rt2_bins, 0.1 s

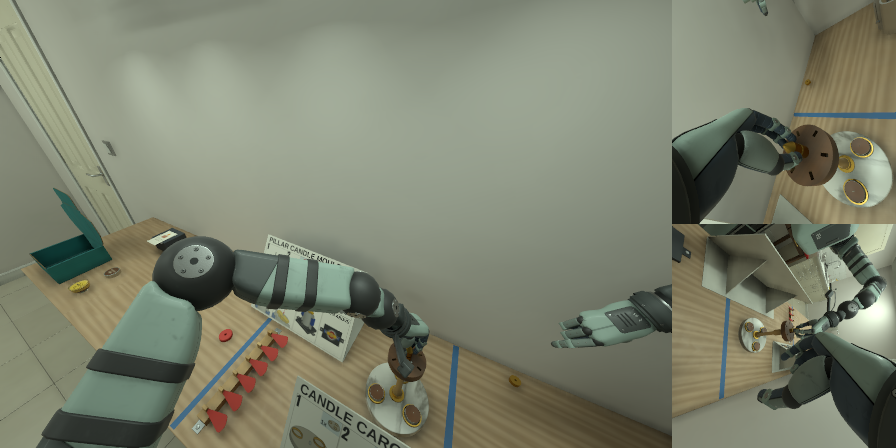R 442 -437 321, 35 11 -93, -28 96 1, 33, tips 13 7 104, 13 71 105, 5 36 62, -9 34 55. L 448 -137 241, -1 1 -100, -50 87 1, 13, tips 13 -26 104, 20 -51 106, 5 -52 105, -8 -34 55. Base. Camera 145 4 748, 85 7 -51, 8 -100 0

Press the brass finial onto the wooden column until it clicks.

0 128 128 128 128 128 128 148 128 128 128 128 128 128 128 128 128 128 128 128 128 128 128 128 128 128 255 129 121 126 127 133 127 128 130 127 128 128 126 128 128 128
